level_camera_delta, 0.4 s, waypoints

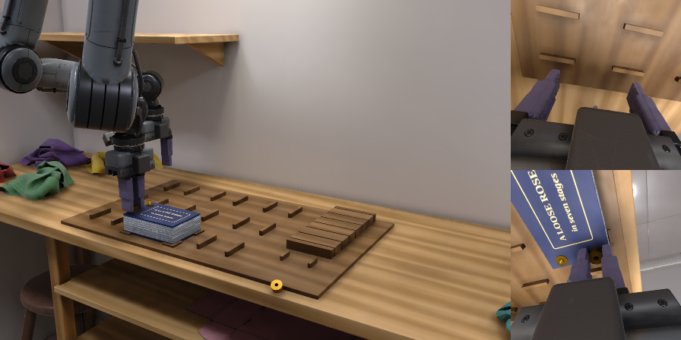R -266 381 1099, 0 100 0, -60 0 -80, 19. L -267 362 1352, 0 100 0, -54 0 -84, 94. Base. Camera 452, 0 27 96, 100 0 0

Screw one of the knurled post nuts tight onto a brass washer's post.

R501501499500509500515 L501500500499501500500 B500500500
